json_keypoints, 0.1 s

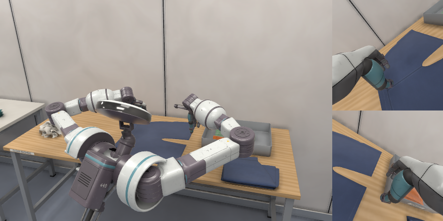R 813 78 948, 1 0 -100, 96 29 1, 69, tips 21 14 153, 30 103 154, 6 103 155. L 693 446 945, 3 0 -100, -96 -29 -3, 43, tips 21 -26 153, 30 -90 155, 6 -90 155. Base. Camera -570 -907 1799, 69 61 -40, 66 -75 -2
{"right": {"points": [812.6, 77.9, 1067.7, 770.9, 64.6, 947.4, 856.0, 90.6, 948.0], "thumb": [21.2, 13.5, 153.1], "index": [30.2, 102.7, 154.5], "middle": [5.8, 103.1, 154.7]}, "left": {"points": [689.7, 445.4, 1064.5, 662.4, 436.7, 943.8, 723.1, 455.1, 945.4], "thumb": [20.8, -26.3, 153.3], "index": [29.7, -90.2, 155.0], "middle": [5.6, -90.1, 154.8]}, "base": [0.0, 0.0, 0.000]}

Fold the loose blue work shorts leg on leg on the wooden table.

{"right": {"points": [815.4, 97.0, 1057.1, 772.9, 82.9, 936.6, 860.1, 112.9, 937.6], "thumb": [21.4, 11.6, 153.1], "index": [30.2, 104.6, 154.5], "middle": [5.8, 105.0, 154.7]}, "left": {"points": [681.7, 467.8, 1055.1, 654.7, 458.0, 934.3, 714.8, 478.5, 935.9], "thumb": [20.9, -26.0, 153.3], "index": [29.7, -90.3, 155.0], "middle": [5.6, -90.2, 154.8]}, "base": [0.1, -0.2, 0.000]}
